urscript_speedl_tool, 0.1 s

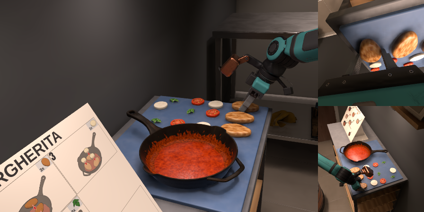R 259 488 953, -46 86 20, -40 0 -92, 55. Camera 518, -4 44 90, 100 8 0

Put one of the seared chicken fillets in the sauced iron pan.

speedl(in_tool([0.000, 0.000, 0.000, 0.00, 0.00, 0.00]), a=5)
rq_move(153)
